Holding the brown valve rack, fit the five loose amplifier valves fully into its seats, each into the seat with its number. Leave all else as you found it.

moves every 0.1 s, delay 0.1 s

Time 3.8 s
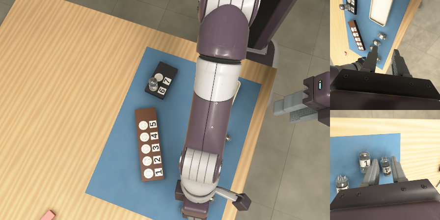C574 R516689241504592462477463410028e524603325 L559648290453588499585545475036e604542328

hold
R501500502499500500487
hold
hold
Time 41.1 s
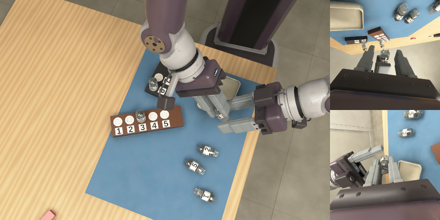C574 R529660295553574458424564516021e509552342 L530663292418557497479465409050e598573327

L508494501
R500498502 L511491502e509494505
R498495503500500501500 L511492503501499499500e508495507
R495492505498496503500 L507494503502498499503e505497505
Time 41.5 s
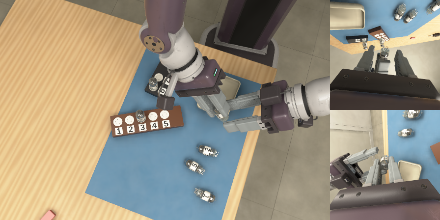C574 R528659295553574458424563516021e509552343 L533660292418558496479465409050e601571329

R492492506493488509500 L499498502503498499500e500500502
R489495505488479515500 L494503503503497499500
R489499503484471519500 L492504503503497499500
R490501502482466522500e500500500 L492503503503497499500e495505504
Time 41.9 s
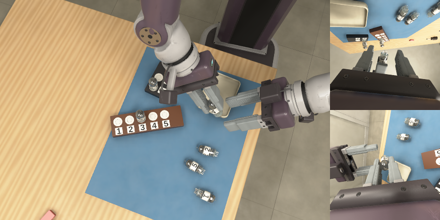C574 R524657297550577461413547482021e508549346 L532661293419559496483469406053e600571331

R490502502481463523500 L492504502503497499500
R490502502482462523500 L493503503503497498503
R491502501483462522500 L493503503503497498500
R491502501484461521500 L493504503503497499500
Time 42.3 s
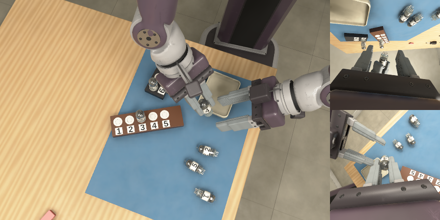C574 R519659297544583466431506428021e509549346 L528663294421561495486475404056e597573332

R490502502485461521500 L493503503503497499500
R490502502485460520500 L493503503503497499500
R490502502486459519500 L493504503503496499500
R490502502487459519500 L493504503503496499504
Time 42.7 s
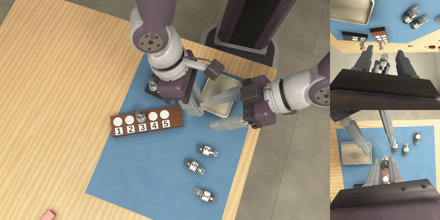C574 R515660298537588471488474404021e509549347 L524665295422563494491479403056e595574332

R490502502488459519500 L493503503502497499500
R490502502488458518500 L493503502502497499500
R491502502489458517500 L493503503503497499500
R490501502490458517500 L493503503503497499500
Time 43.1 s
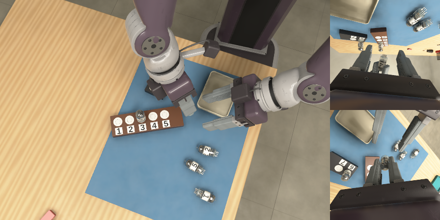C574 R510661298530592476554463425021e510550347 L520667295424564493495484401060e592575333

R490501502491457516500 L493503503503496499500
R491502502492456515500 L493503503503496499504
R491502502493456515500 L493503503503497499500
R490502502494455515500 L493504503502497499500
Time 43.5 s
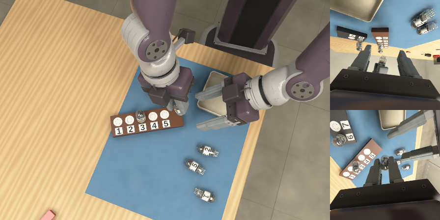C574 R505662299523596482595474481021e510551347 L517669296425566492500489401064e589576333

R490501502495455514500 L493503503502497499500
R490501502496455513500 L493503502503497499500
R491501502496455512500 L493503502503497499500
R490501501497455511500 L493503503502496499503
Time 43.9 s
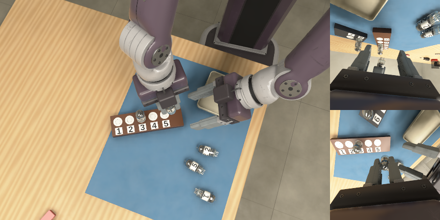C574 R500663299515598488587493548021e510552346 L513670297427568492504493400064e586578334

R490501501498455510500 L493504503502496499500
R490501502499454510500 L493503503503497499500
R491502502499454510500 L493503503503497499500
R490502502500454509500 L494503503502496499503
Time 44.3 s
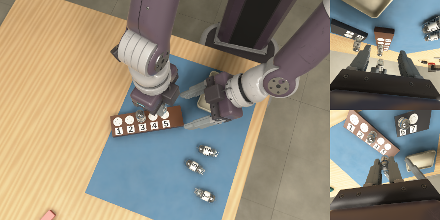C574 R495665299508600494536503593021e510554345 L510673298429569491510497401067e583579334

R490501502502454508500 L494503503502496499500
R491500502502459507500 L494503503502497499500
R494500501502469505500 L495501502502498500500
R497499501501481503500 L498501501501498500500
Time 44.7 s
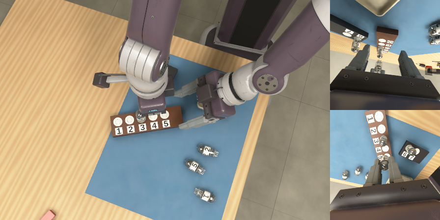C574 R491665300501600499476501597020e510556343 L506674299430571490514500401070e580580335

R500499501500491501500
R501499501500498500500
L501498501
hold
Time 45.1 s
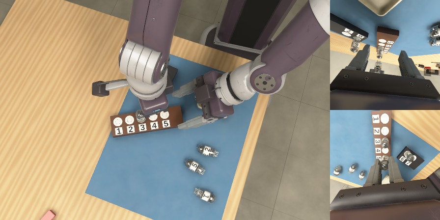C574 R491665300500600499469501595020e510556343 L506674299430571489515500401070e580581335

R501500501 L501500501
R502503501 L501505501
R502507501 L501511501500500500497
R501513501 L502518500
R501517501 L502522500500500500497
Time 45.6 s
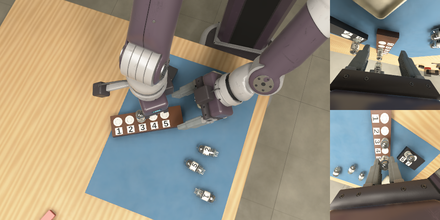C574 R491668300500600500469500595020e510559342 L506678299430571489515500401067e580585335

R501518500 L501520501
R501516500 L501514501
R501511501 L502508501
R501506501 L502503501
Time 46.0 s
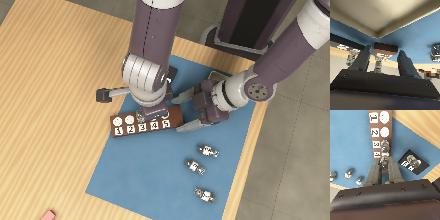C574 R491676300500600500469500595020e509564340 L506686299430571490515500401064e579592335

hold
R501499501500500501500
L501499501500500500460
L501499501500500500460
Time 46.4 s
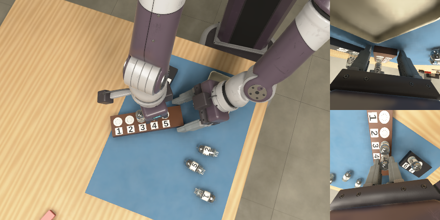C574 R491677300499600499469500595020e509564340 L506687299430571489515500401059e579592335

L501499501500500500490
L501499501500500500490
L501499501500500500490
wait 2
R502500501
R502502501500499500500
R501504501
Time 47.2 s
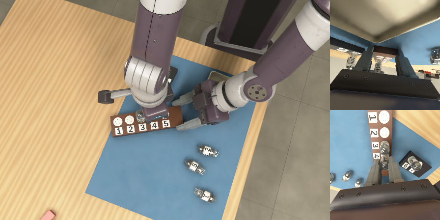C574 R491678300499600500469500595020e509565340 L506687299430571489515500401054e579592335

R501505501
R501505501
R501505501
R501506501
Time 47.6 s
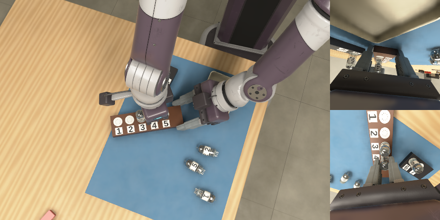C574 R491680300499600499468500595020e509567339 L506687299430571489515500401054e579592335

R501507501
R501506501
R501504501
hold
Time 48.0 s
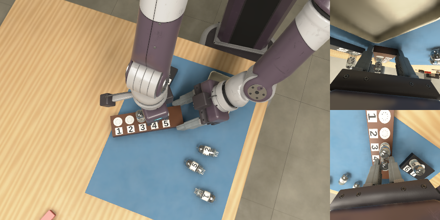C574 R491681300499600500468500595021e509568339 L506687299430571489515500401054e579592334

hold
R501502501
R501500501500500500511 L501499500500500501516
hold
hold
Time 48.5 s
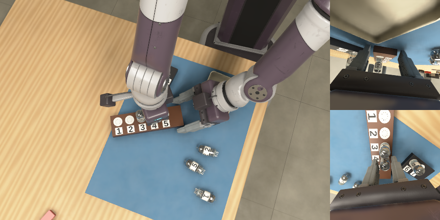C574 R491682300499600500468500595032e509568339 L506687299430571489515500401070e580592335

hold
R502498501
hold
hold
L501499501
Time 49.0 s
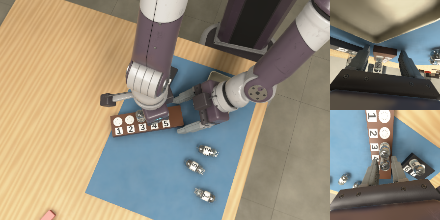C574 R491681300499600500468500595031e509568339 L506687299430570489515500401070e580592335

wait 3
R501493501 L506490502
R501486501 L512480501500501499496
R502475501499501499500 L517475497498503494500
R503468502499502498500 L521477491496505488492
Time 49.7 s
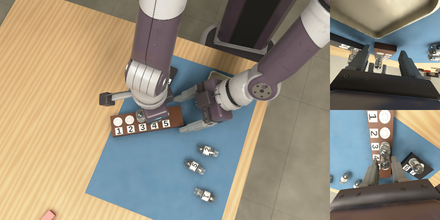C574 R491678300500600499468500595031e509563340 L509681299431572490514499401066e582584334

R506467503497506494500 L520486485494508482500
R509470504496510490503 L519494480494510478492
R511473504496513487500 L517498478494511477500
R512476505496515485500 L516499479495511479500
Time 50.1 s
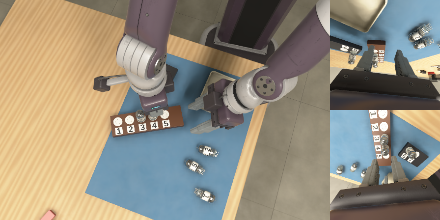C574 R494664301509599494480508598035e509553346 L517676291451587490500489401050e576572327

R513477506495516484500 L517499480496511479493
R515474507496517481500 L520498478496512477500
R516472507497517480500 L522498475496513475497
R513477505498514483500 L518498479497511479500
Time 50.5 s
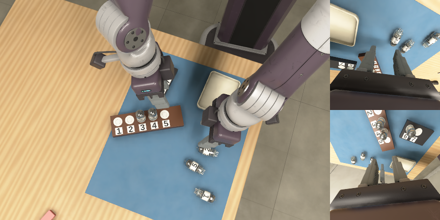C574 R499654303530594482507516598034e506547354 L524676282479597492478487403040e573576324

R509485503499509488500 L513498485498507485500
R505492502499504493500 L507498493499503492500
L504499498
R502498501500500500500
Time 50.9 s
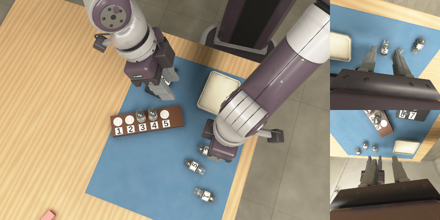C574 R502648304541588476521516596034e505545356 L528676276496600491467490406040e572581323

hold
R501499501 L501499501
L501500501
L501504501
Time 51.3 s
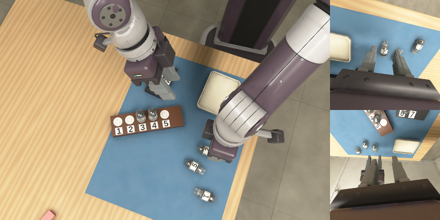C574 R502648304541588477521516596034e505545356 L528676276497600491467490406040e572582323

L501509500
L501516499499501500500
L501521498
L501521499
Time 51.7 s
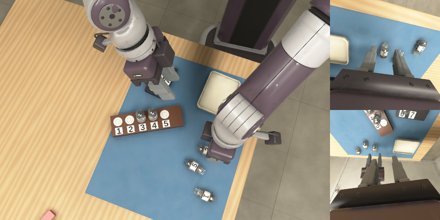C574 R502648304541588477521516596034e505545356 L528681276497599490466490406040e571588323

L501517499500500501500
L500510499
L501504500
hold
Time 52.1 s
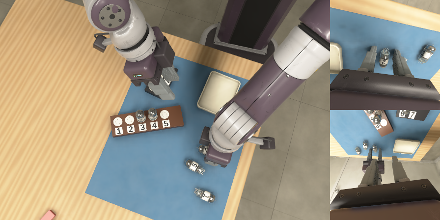C574 R502648304541588477521516597034e505545356 L528688275497599490466490406040e572594322

hold
hold
L501499501500500500475
hold
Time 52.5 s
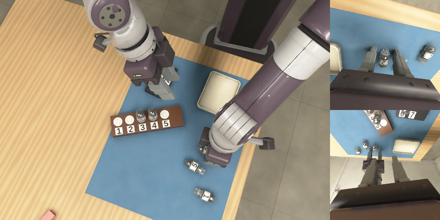C574 R502648304541588477521516597034e505545356 L528688275496599490466490406040e572594322

hold
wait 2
L501499501500500500493
L501499501500500500504
hold
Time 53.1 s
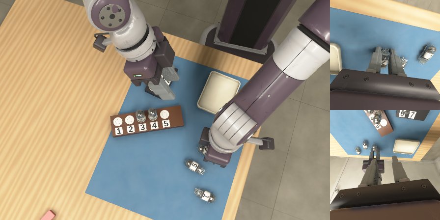C574 R502648304541588477521516597034e505545356 L528688275497599490466490406021e572595322

hold
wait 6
R504498500500500499500 L502491501
R508498499499500498500 L502482502500500501500
R513497497498501498500 L501475505500500505500
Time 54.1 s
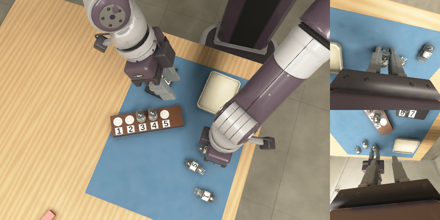C574 R503648304542587476521516596034e505545356 L528685275496599490466489406021e572590322

R517496496498501497500 L501473509501500511500
R520496496497501496500 L501476513503501518500
R520496496497500496500 L502481516504501523500
R519496495497500496500 L503484515504501525500
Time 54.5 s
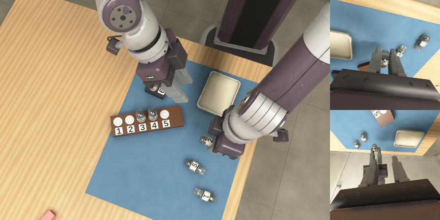C574 R511647302546584473523518596034e508545356 L527675280472596493469484406021e577572321

R518496495498501496500 L503485514503501524500
R518497495498501496500 L502485514503500525500
R519498495497500497500 L502483516503500526500
R518503495498500497500 L502482516502501527500
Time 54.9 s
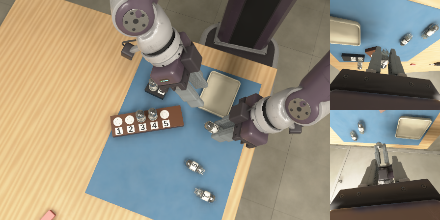C574 R518646299551581469525520595034e510545355 L528669287440580498475478406021e587567321

R516508495 L502482515502501527500
R511509495499500499500 L502484511502501523500
R507507497 L502489507501501516500
R504504499 L501494504501501509500
